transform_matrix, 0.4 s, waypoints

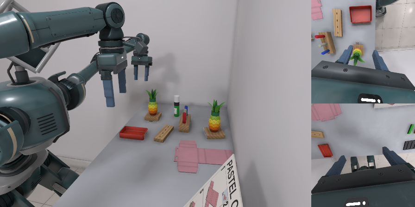R 403 -107 358, 0 0 -100, 0 -100 0, 110. L 370 441 275, -6 -17 -98, -91 42 -2, 59. Base. Camera 577 -639 535, -11 93 -35, 99 11 -3
right matrix: 1.000 -0.002 -0.001 0.403 -0.002 -1.000 0.001 -0.107 -0.001 -0.001 -1.000 0.358; gripper: 0.110
left matrix: -0.419 -0.906 -0.062 0.370 -0.890 0.423 -0.170 0.441 0.180 -0.016 -0.983 0.275; gripper: 0.059
base: 0.000 0.000 0.000

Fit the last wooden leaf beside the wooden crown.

right matrix: 1.000 -0.002 0.000 0.403 -0.002 -1.000 0.001 -0.107 0.000 -0.001 -1.000 0.358
left matrix: -0.417 -0.906 -0.069 0.341 -0.889 0.423 -0.175 0.398 0.188 -0.012 -0.982 0.301
